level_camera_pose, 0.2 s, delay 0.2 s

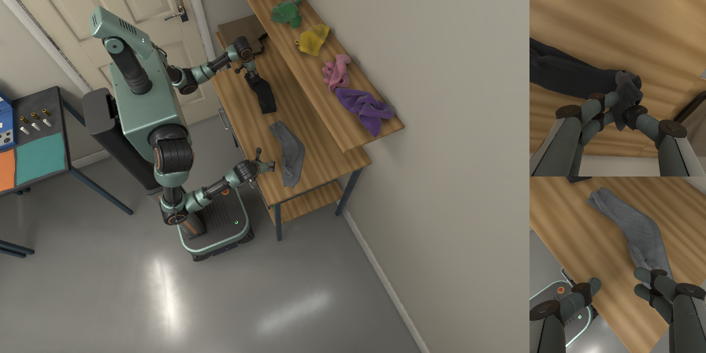R -76 1215 660, 27 79 55, 95 -13 -29, 39, tips 0 -29 146, 12 27 147, -12 28 147. L -147 1215 1207, 7 97 23, -63 -14 77, 0, tips 0 10 146, 12 -5 146, -12 -5 146. Base. Camera 2148, -6 90 44, 100 6 0
R481804415527579555595487471039t500500500i500500500m500500500 L463804552507597523437486577000t500500500i500500500m500500500 B500500500

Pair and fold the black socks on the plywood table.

R481804415527579555595487471040 L471808544501594533451472582000t500477487i500516492m500516492
